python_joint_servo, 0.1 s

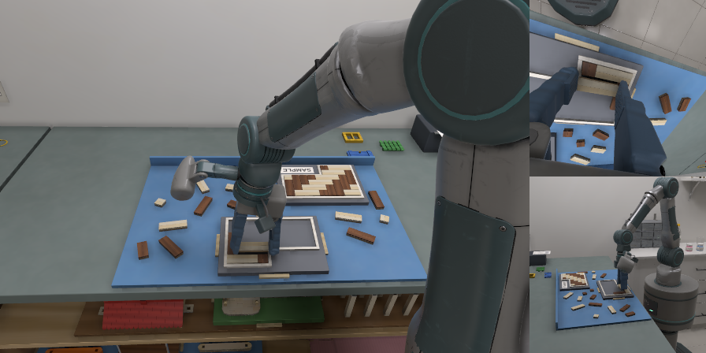R joints -12 8 126 14 42 17, 429 128 53, 4 17 -98, 25 95 18, 59. Torso joints 29. Base. Camera -37 245 597, 75 -26 -61, -30 -95 4
arm.servo_j([-0.217, 0.148, 2.193, 0.240, 0.733, 0.300])
arm.gripper.move(0.059)
torso.move(0.029)
base.move(0.000, 0.000, 0.000)

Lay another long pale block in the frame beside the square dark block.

arm.servo_j([-0.221, 0.148, 2.191, 0.227, 0.735, 0.310])
arm.gripper.move(0.058)
